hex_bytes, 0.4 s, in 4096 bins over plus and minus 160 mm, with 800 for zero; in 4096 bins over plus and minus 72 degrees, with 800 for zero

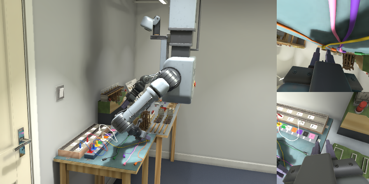R -107 541 2078, -62 77 -17, -26 0 96, 22. L 88 705 1826, 57 53 63, -74 0 67, 22. Base. Camera 735, 1 20 98, 100 -3 0

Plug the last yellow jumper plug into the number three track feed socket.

800800800800800800C2F83B802846800800800C2F800800800
